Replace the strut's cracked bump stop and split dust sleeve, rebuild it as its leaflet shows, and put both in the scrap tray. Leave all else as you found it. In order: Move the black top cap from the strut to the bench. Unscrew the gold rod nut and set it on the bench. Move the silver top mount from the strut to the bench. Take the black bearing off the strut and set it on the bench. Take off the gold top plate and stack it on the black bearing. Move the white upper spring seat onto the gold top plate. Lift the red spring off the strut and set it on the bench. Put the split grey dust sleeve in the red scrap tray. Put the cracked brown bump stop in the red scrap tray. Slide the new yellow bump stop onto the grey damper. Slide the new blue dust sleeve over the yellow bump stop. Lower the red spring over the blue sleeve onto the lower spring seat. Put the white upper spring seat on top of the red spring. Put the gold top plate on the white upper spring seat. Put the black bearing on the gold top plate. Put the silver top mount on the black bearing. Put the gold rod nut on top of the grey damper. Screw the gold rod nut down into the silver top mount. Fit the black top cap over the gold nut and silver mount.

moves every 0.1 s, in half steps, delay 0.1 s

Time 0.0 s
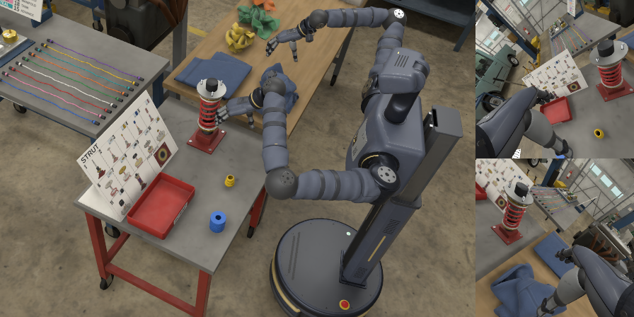C549 R582792644500600500402500521096t515488623i521606624m504606625r487607622l472604602e686742651 L533783533500600500598500479096t515512623i521394624m504394625r487393622l472396602e563758450

hold
R500496500 L500496500
R500488500e500490500 L500488500e500490500
R500478500e500478500 L500478500e500478500
R500468500e500466500 L500468498e500468500
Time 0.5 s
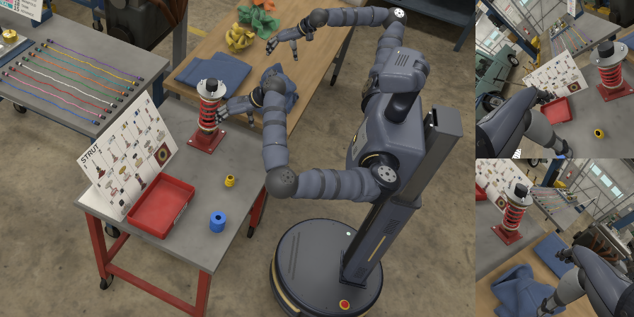C549 R582790644500600500402500521096t515488623i521606624m504606625r487607622l472604602e686741651 L533781533500600500598500479096t515512623i521394624m504394625r487393622l472396602e563757450

R500460498e500460500 L502460498e500460500
R500452498e500458500 L502452500e500454500
R502450500e500456500 L500450500e500454502
R500452500e500456500 L500452500e500456502
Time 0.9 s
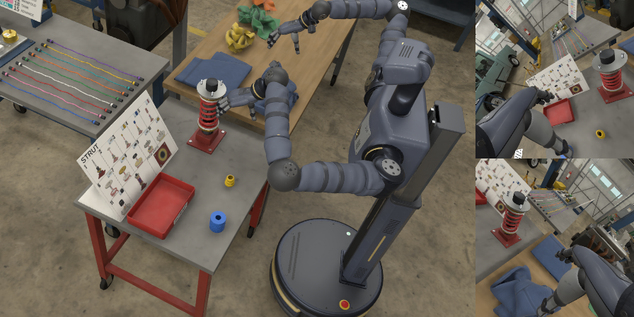C549 R582781644500600500402500521096t515488623i521606624m504606625r487607622l472604602e686733651 L533772533500600500598500479096t515512623i521394624m504394625r487393622l472396602e563749451

R500456500e500456500 L500456500e500458500
R500458500e500458500 L500458500e500458500
R500458500e500458500 L500458500e500458500
R500456498e500458500 L500458500e500458500
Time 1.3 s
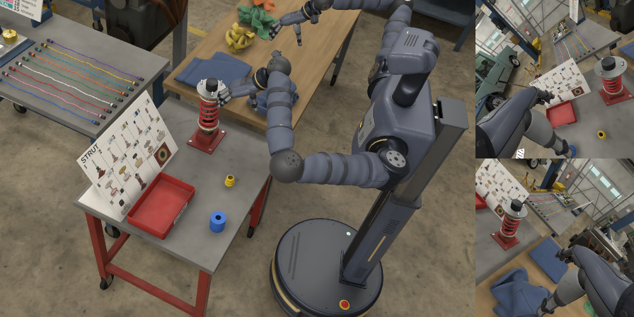C549 R582771644500600500402500521096t515488623i521606624m504606625r487607622l472604602e686723651 L533762533500600500598500479096t515512623i521394624m504394625r487393622l472396602e563739451

R500456500e500458500 L500458500e500458500
R500460500e500458500 L500460498e500458498
R500460500e500458500 L500460498e500458498
R500460498e500458500 L500458500e500458500
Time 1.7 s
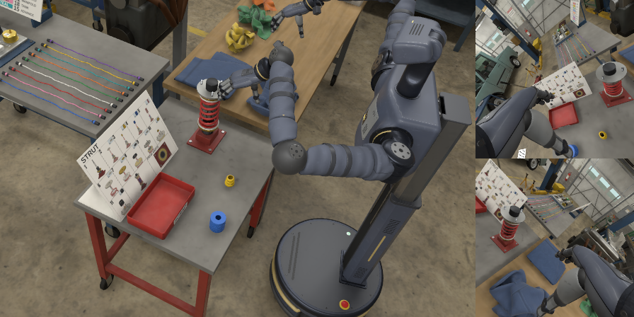C549 R582762644500600500402500521096t515488623i521606624m504606625r487607622l472604602e686714651 L533753533500600500598500479096t515512623i521394624m504394625r487393622l472396602e563730451

R500460498e500460500 L500458500e500458500
R500460500e500460500 L500460500e500460500
R502458500e500460500 L500460500e500460500
R500458500e500458500 L500460500e500460500
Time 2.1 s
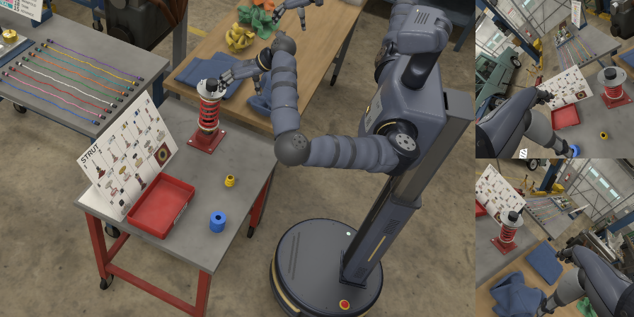C549 R582753644500600500402500521096t515488623i521606624m504606625r487607622l472604602e686705651 L533744533500600500598500479096t515512623i521394624m504394625r487393622l472396602e563721451

R500460500e500460500 L500460498e500460500
R500460500e500460500 L500460498e500460500
R500462500e500460500 L500462500e500462500
R500470500e500462502 L500470500e500464498
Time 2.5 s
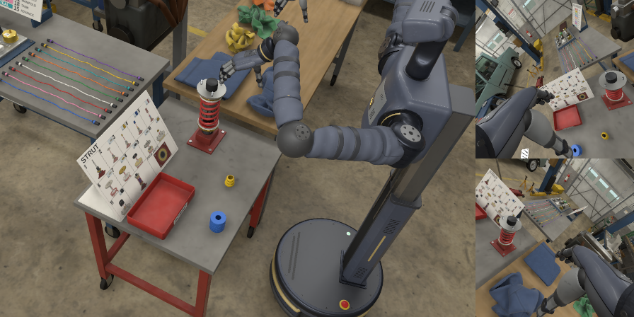C549 R582744644500600500402500521096t515488623i521606624m504606625r487607622l472604602e686696651 L533735533500600500598500479096t515512623i521394624m504394625r487393622l472396602e563712451

R500480500e500472502 L502480500e500474498
hold
L500498500
hold
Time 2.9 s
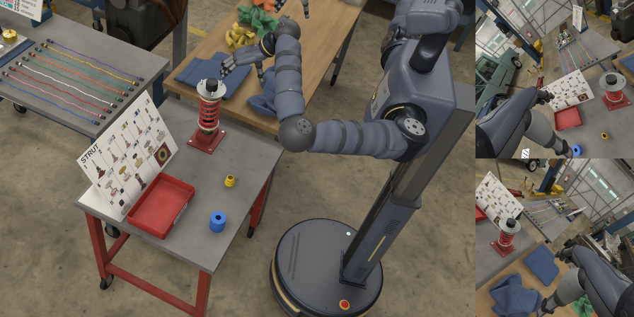C549 R582741644500600500402500521096t515488623i521606624m504606625r487607622l472604602e686690651 L533732533500600500598500479096t515512623i521394624m504394625r487393622l472396602e563707450

hold
hold
R502498498
B503500508
B511500523
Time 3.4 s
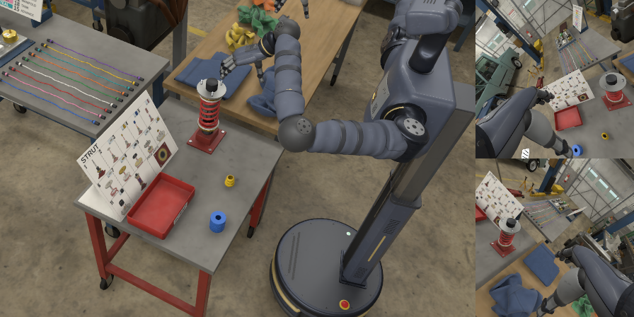C549 R582741644500600500402500521096t515488623i521606624m504606625r487607622l472604602e686691651 L533731533500600500598500479096t515512623i521394624m504394625r487393622l472396602e563707450

R494500497 L496500498 B519501541
L488504495 B525501554
R484502494 L485506492 B528502561
L493504493 B528502561
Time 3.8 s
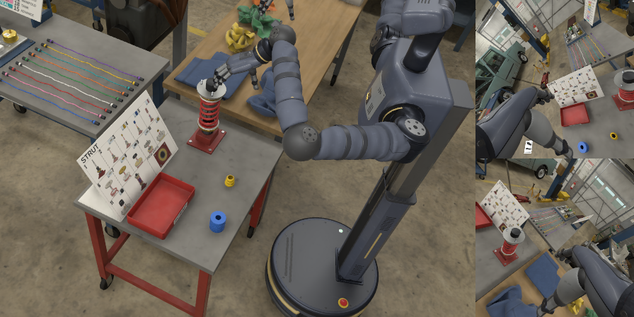C549 R563740635500600500400500510096t515488623i521606624m504606625r487607622l472604602e664690653 L526731519500600500600500490096t515512623i521394624m504394625r487393622l472396602e564707440

B525501555
B520501541
L512494505 B512500526
R509498507
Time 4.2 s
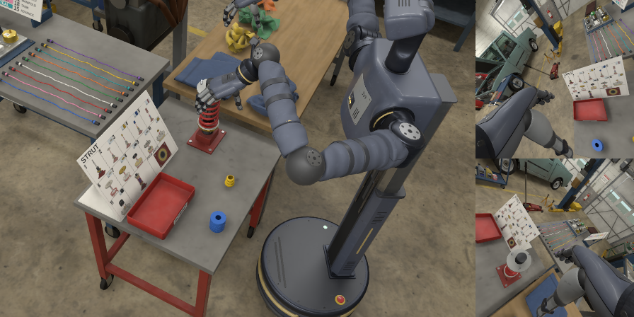C549 R532741616501600500400501493096t515488623i521606624m504606625r487607622l472604602e631690651 L515732495500600500600500507096t515512623i521394624m504394625r487393622l472396602e567707424

L505496509
hold
hold
hold
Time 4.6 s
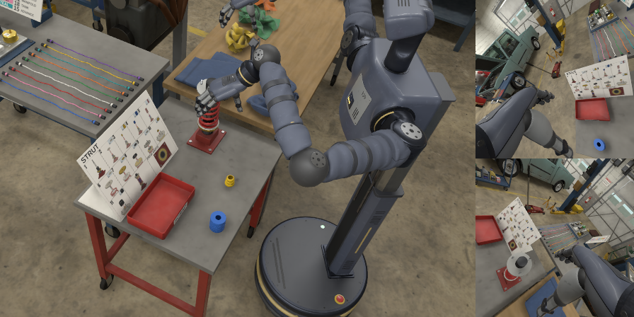C549 R531740615500600500400500492096t515488623i521606624m504606625r487607622l472604602e628690651 L516731494500600500600500508096t515512623i521394624m504394625r487393622l472396602e568707423

hold
hold
hold
hold
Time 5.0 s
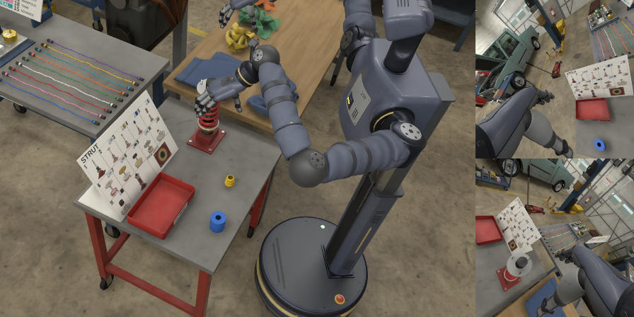C549 R531741614500600500400500492096t515488623i521606624m504606625r487607622l472604602e628691651 L515731494500600500600500508096t515512623i521394624m504394625r487393622l472396602e568707423

hold
Ri501500500r500495501
Rm501500500r500472499l501485506
Ri502500500m502500500r501440477l505454502
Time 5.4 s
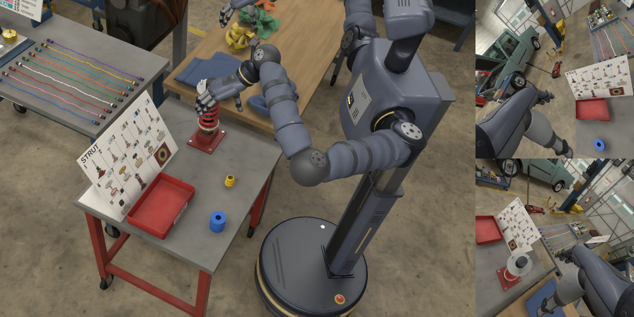C549 R531740615500600500400500492096t515488623i521606624m504606625r487606622l472604602e628691651 L515731494500600500600500508096t515512623i521394624m504394625r487393622l472396602e568707423

Rr502441452l507437478
Rr504465447l506452454
Rr503492467l504480458
Rr500500488l501498479
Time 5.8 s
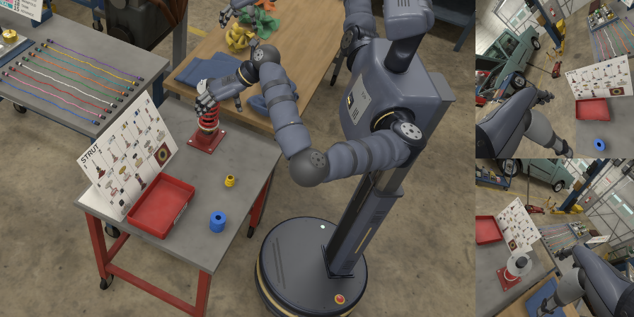C549 R531740614500600500400500492096t515488623i523606624m506606625r490540579l478540584e628691651 L515731494500600500600500508096t515512623i521394624m504394625r487393622l472396602e568707423

Rl500501493
Rr500500498l501501496
R500504504r500500499l501500498
R499514512498504500500l500500499e499526510
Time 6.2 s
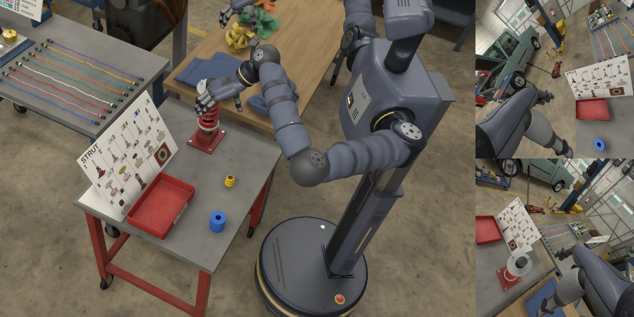C549 R531740614500600500400500492096t515488623i523606624m506606625r490540567l478539561e628691651 L515731494500600500600500508096t515512623i521394624m504394625r487393622l472396602e568707423

R496526518496506500500e498550518
R492538519494508499500e492568519
R486550515494508499500e486580519
R478560504496506498500e470590515
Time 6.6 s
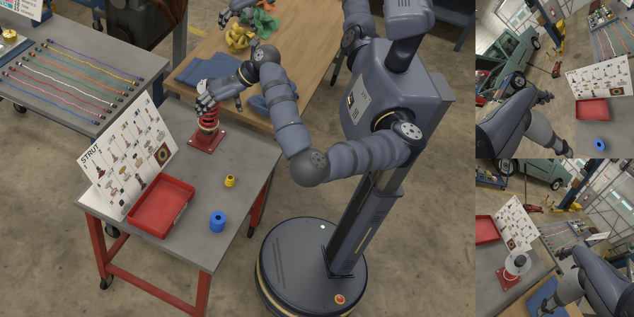C549 R530746617500600497400500496096t515488623i523606624m506606625r490540566l478539560e627700654 L515731494500600500600500508096t515512623i521394624m504394625r487393622l472396602e568707423

R469562487496504498500e455594510
R463560468498500498500e444598500
R459554452e435588492
R456544441504496500500e431572483
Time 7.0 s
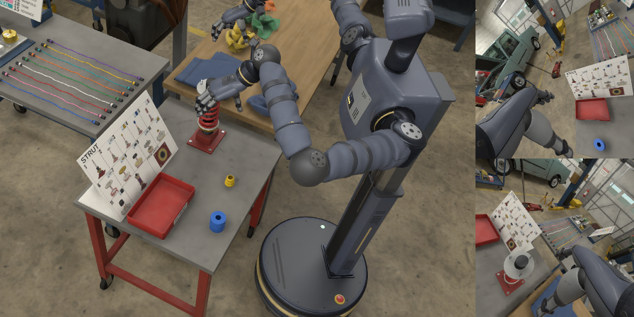C549 R524759615502600494400502498096t515488623i523606624m506606625r490540566l478539560e618720656 L515731494500600500600500508096t515512623i521394624m504394625r487393622l472396602e568707423

R456530435506492503500e430556477
R462520436508492503500e432542473
R471512447508494503500e446528477
R480504462506496503500e462516482
